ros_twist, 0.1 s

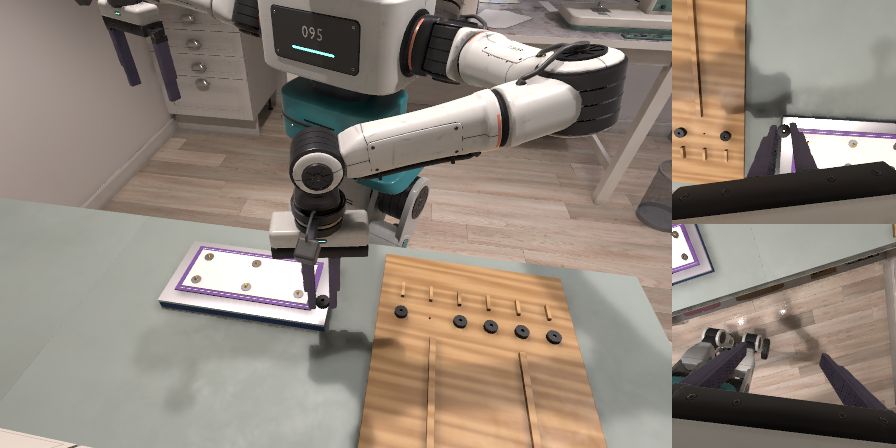R 299 -329 230, 0 0 -100, 0 -100 0, 128. L 462 243 78, 0 0 -100, 59 -81 0, 21. Base. Camera 766 479 587, -61 -42 -67, -57 82 0

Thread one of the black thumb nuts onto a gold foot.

right_twist: {linear: {x: 0.000, y: 0.000, z: 0.000}, angular: {x: 0.00, y: 0.00, z: 0.00}}
right_gripper: {position: 0.128}
left_twist: {linear: {x: 0.053, y: -0.187, z: -0.003}, angular: {x: -0.01, y: -0.02, z: 0.71}}
left_gripper: {position: 0.000}
cmd_vel: {linear: {x: 0.000, y: 0.000}, angular: {z: 0.00}}
